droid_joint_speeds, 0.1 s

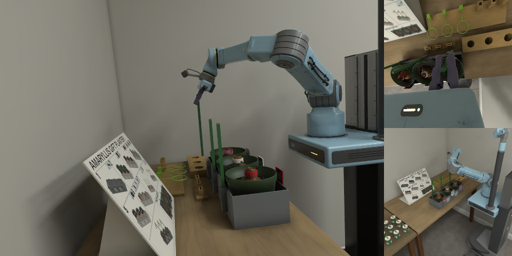R joints -51 68 -101 110 65 94 86, 603 -3 343, 50 1 -86, 2 -100 0, 8. Torso joints 580. Base. Camera 685 1058 369, -5 -99 -12, -99 6 -9

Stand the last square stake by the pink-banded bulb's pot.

[-0.25, 0.07, -0.05, 0.20, 0.04, -0.04, 0.06, 1.00, 0.000, 0.000, 0.000, 0.00]
